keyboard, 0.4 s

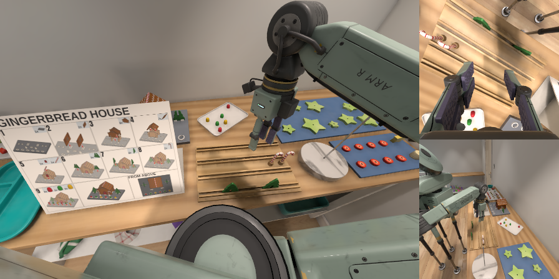R 141 309 258, 0 99 -12, -79 -7 -60, 46. Base. Head 13 50. Camera 1342, 0 77 64, 100 0 0

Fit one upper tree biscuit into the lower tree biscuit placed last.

> d40 f28 s42 k3 e16 l3
